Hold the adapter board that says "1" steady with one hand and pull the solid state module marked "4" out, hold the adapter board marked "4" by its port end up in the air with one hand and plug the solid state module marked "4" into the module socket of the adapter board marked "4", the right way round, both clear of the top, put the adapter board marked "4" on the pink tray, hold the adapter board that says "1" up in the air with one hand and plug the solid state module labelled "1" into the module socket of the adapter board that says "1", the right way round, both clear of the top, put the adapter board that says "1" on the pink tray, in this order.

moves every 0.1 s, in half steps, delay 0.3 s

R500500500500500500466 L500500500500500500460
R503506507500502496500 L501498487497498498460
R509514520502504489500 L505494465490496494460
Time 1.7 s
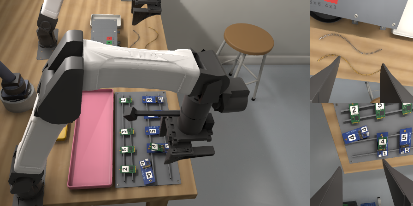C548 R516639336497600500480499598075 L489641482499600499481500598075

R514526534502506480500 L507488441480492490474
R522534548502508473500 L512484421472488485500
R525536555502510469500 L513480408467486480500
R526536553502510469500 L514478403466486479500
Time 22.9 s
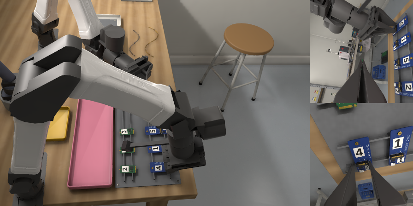C548 R523662335523597508483496598028 L502629374571503430488599492001

R512494503495502497500
R522498506494504494513
R523504509494502494500
R514510508
R507512504497500498500
R502512501
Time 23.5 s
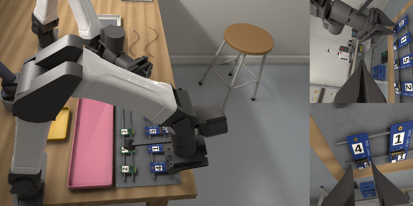C548 R525662336525597504484500599041 L502629374571503430488599492001

R499510502
hold
hold
hold
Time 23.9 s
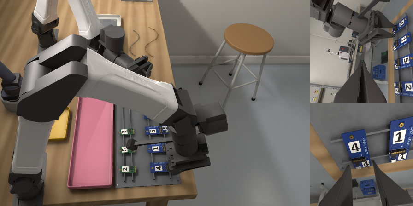C548 R526663337526596503484501599041 L502629374571503430488599492001

R498506499500502500460
hold
hold
hold
hold
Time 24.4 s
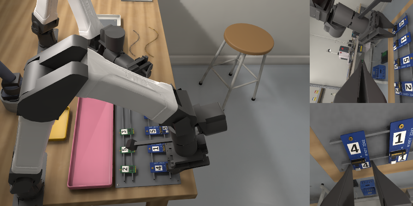C548 R526664337526596504484501599029 L502629374571503430488599492001

hold
R497480501
R497458501 L499492497
R500436504500500496500 L495494481498502499500
R503424514501502487500 L491494457498504499500
R500418535503502476500 L484498430498508499500
R496420554502504469500 L481506416499512502500
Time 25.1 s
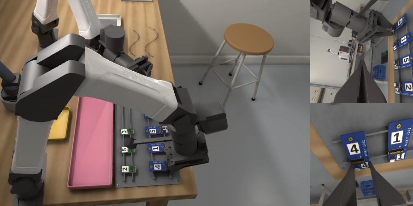C548 R525661337525597503484501599029 L502629374571503430488599492001

R491430558501504468500 L487512417501510503500
R492444549500504472500 L495512427501508503500
R493460535500502481500 L510512448500506500500
R496470526499502486500 L524512463501504498500
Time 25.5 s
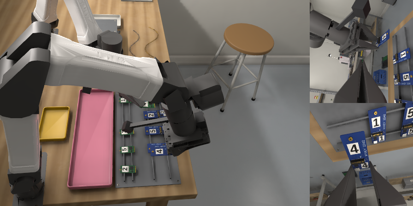C548 R525646343538592504485501599029 L499628362567502426488599492001

R498482515 L528512473502502497500
R499490506 L526510480
L520508491
hold
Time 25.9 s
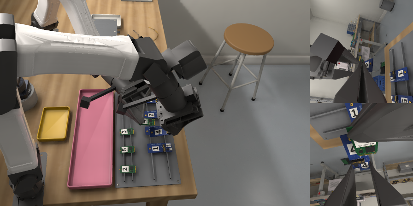C548 R524637351551586504487503599029 L501630351564502423488599492001

hold
L503506499
hold
L512510503
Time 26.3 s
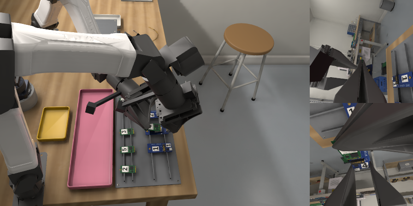C548 R524637352552585503488504599029 L505631349564501423490599492001

L520512505503500499500
L520512505
L515508502
hold
hold
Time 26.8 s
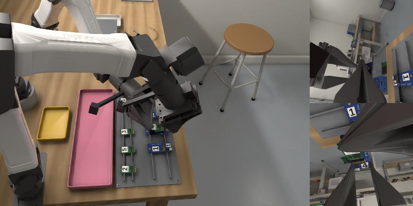C548 R524637352552585503488504599029 L507632350564501423490599493001

hold
R495496497500500500500 L513508506502496501500
R490498494499500502500 L519510511502492501500
R483502497497500505500 L524512514502490501500
R480506495496498507500 L529514518503488502500
R473508491496498511500 L533516522503486502500
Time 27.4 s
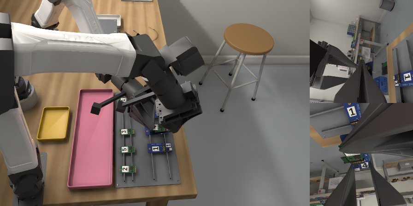C548 R524637351552585503488504599029 L508632350564501423490599493001

R468510490 L537518524503484502500
R469508489494500513500
R469510489 L537516524
hold
hold
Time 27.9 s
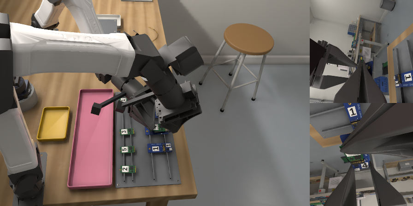C548 R523637352552585503487504599029 L508632350565500424491599493001

R450516486494498522500 L555522540504476505500
R429522483493496531500 L575528557506466506500
R407526477490496540500 L594530573509456505500
R389530471487496548500 L611534588509448508500
R377532468490496552500 L619540597509444508500
R368532467490494555500 L625542603511440509500
R364534470484490558500 L626542604
R362536473478488559500 L625542603
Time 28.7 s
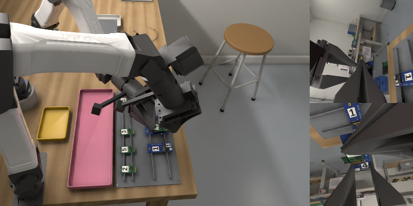C548 R522637352551586504488503599029 L509632350566501425490599493001

R361536475483490560500
R362536473488492558500
hold
R364536474488492558500
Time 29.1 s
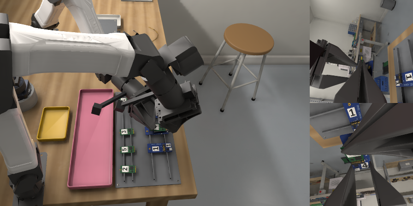C548 R522637352550586503487504599029 L509632351566501425491599493001

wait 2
R388532477490494548500 L606536585509450508500
R414526481493494538500 L584528567508460507500
R443518487496496526500 L561522546506472506500
R474508493497498512500 L533516527504486505500
R500496500500500500500 L508512507503498502500
R524486503503500490500 L486508492502508501500
R526484507503500488500 L485506491500508500500
L485506491
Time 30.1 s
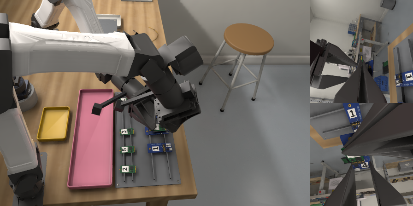C548 R523637352551586503488503599029 L509631350565500424491599492001

hold
R526486504 L490504494502506501500
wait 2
R516490505502500492500 L498510499502502501500
R508494502502498497500 L507510504503498502510
R507496500 L502508501502500504509
hold
L502508501502500501500
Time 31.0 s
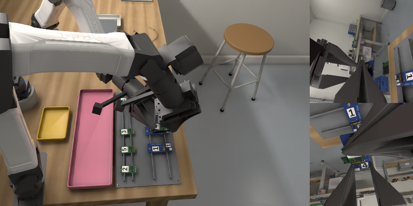C548 R523636352552585504488503599029 L508631350564500423491599493001

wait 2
R506494501 L486502515
L473500533500500500500
L466496552500498500500
R502496501501500498500 L471488564498494499500
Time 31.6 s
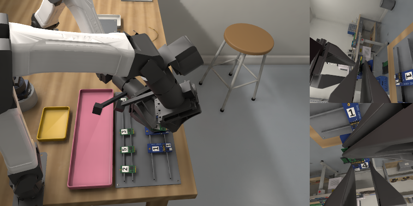C548 R523637352552585504488503599029 L509632350565501424491599493010

R484502492500500500500 L483486583498488499500
R457508481501498503500 L494486599498484499500
R428518473500498507500 L502486609498480499500
R409522464501498510500 L504484614498478499500
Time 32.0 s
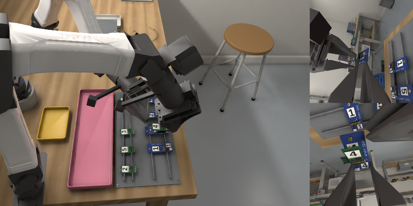C548 R523637352552585504488503599029 L503632359566501425490599493010

R398524460500496512500 L504484614497476501500
R392524458499496513500 L505486615497476501500
R387528455498496515500 L504488617497476501500
R390530455498498515500 L503490616498476499500
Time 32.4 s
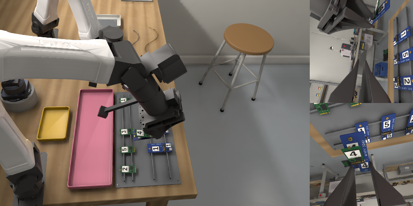C548 R508640346547588505486502599029 L503630382576501435491599492010

R397532457499498513500 L500490612498478499500
R414534465500498512500 L499490602499480502500
R442544479499498509500 L500490586499482502500
R468546490 L500490570498486499500
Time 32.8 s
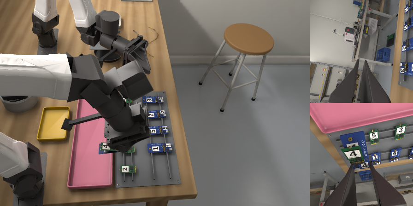C548 R490645338540592504484502599029 L504629403585502447492599490010

R488530497 L499496541498492499500
hold
R500502500
hold
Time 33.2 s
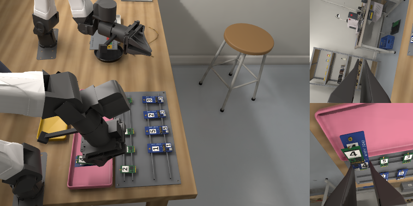C548 R477653333534594504483502599029 L504628420591502458493599488010

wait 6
R500490500
R500480500
R502474501
R502478501
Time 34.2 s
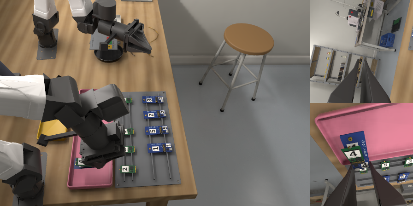C548 R477654333534594504483502599029 L504628422592502460492599488010

R502490501
R501502503
R502510501
R500516500
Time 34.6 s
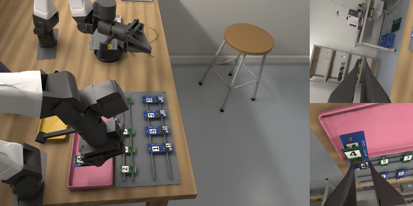C548 R477650333534594504483502599029 L504628422592502460492599488010

R500516500
R500512500
R500508500
hold
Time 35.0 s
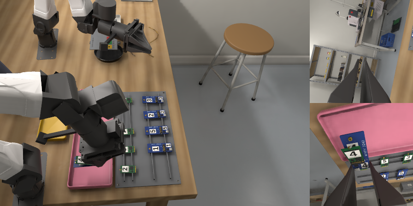C548 R477652333535594504483502599029 L504628422592502460492599488010

hold
hold
R499494502
R499486502
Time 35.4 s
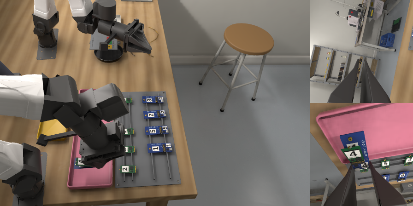C548 R477653333535594504483502599029 L504628422592502460492599488010

R499478502
R500476504
hold
hold
R501502503
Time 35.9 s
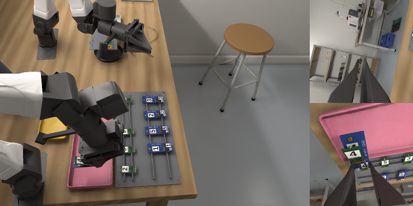C548 R477651333534594504483502599029 L504628422592502460492599488010

R501508503
R502514501
R502516501
R499516502
R497514501
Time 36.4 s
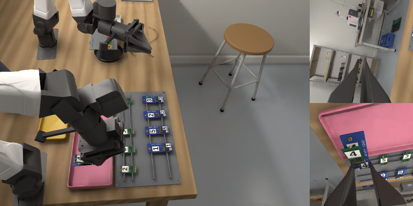C548 R477651333535594504483502599029 L504628422592502460492599488010

R497510501
hold
hold
R502502501500500500510
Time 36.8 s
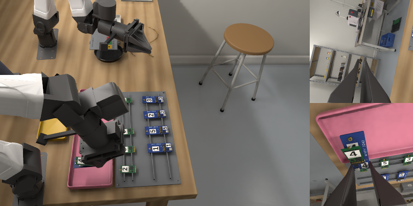C548 R477653333534594504483502599029 L504628422592502460492599488010

hold
hold
R499502502
R499498502
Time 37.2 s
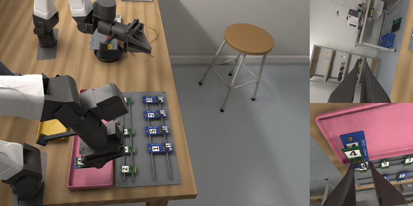C548 R477653333534594504483502599039 L504628422592502460492599488010

R499482502
R499460502501500498500
R502440501
R502432501502500497494
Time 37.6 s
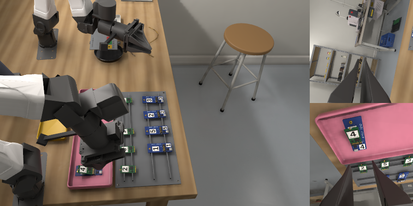C548 R477653333534594504483502599039 L504628422592502460492599488010

R500432507
R501436517
R504448540
R508464563499500502500
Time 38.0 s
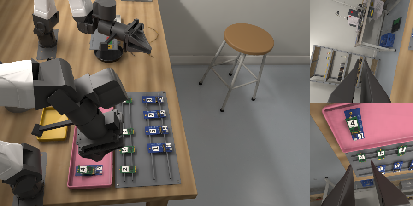C548 R477642333535593505483501599033 L504628422592502460492599488010

R514486585497500505500
R518504597499502506500
R520514606499500506500
R521514608500500504500
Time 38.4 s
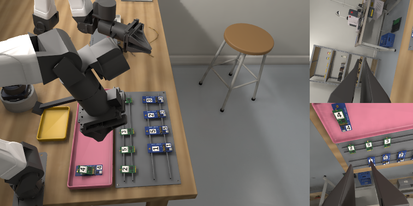C548 R478633343535594505483501598033 L504628422592502460492599488010

R525514613500500504500
R525516610500500504500
R522518607499500506500
R521520604
